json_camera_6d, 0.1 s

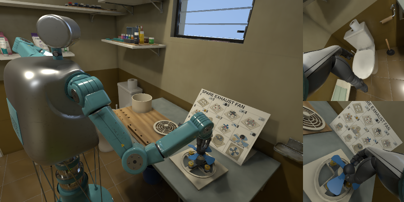R 244 230 751, -4 91 41, 69 -27 67, 42, tips 14 18 124, 24 75 126, 6 75 125. L -559 -111 1297, -4 91 42, -28 40 -87, 96, tips 15 12 123, 21 -106 124, 4 -106 125. Base. Camera 627, 4 -91 -42
{"right": {"position": [0.244, 0.230, 0.751], "rotation": [-0.724, -0.312, 0.616, 0.689, -0.273, 0.671], "gripper": 0.042, "thumb": [0.014, 0.018, 0.124], "index": [0.024, 0.075, 0.126], "middle": [0.006, 0.075, 0.125]}, "left": {"position": [-0.559, -0.111, 1.297], "rotation": [0.959, 0.151, -0.239, -0.280, 0.396, -0.875], "gripper": 0.096, "thumb": [0.015, 0.012, 0.123], "index": [0.021, -0.106, 0.124], "middle": [0.004, -0.106, 0.125]}, "base": [0.000, 0.000, 0.000]}

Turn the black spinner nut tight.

{"right": {"position": [0.244, 0.230, 0.751], "rotation": [-0.952, -0.162, 0.258, 0.302, -0.389, 0.870], "gripper": 0.040, "thumb": [0.015, 0.019, 0.125], "index": [0.024, 0.073, 0.126], "middle": [0.006, 0.074, 0.126]}, "left": {"position": [-0.559, -0.111, 1.297], "rotation": [0.959, 0.151, -0.239, -0.280, 0.396, -0.874], "gripper": 0.096, "thumb": [0.015, 0.012, 0.123], "index": [0.021, -0.106, 0.124], "middle": [0.004, -0.106, 0.125]}, "base": [0.000, 0.000, 0.000]}
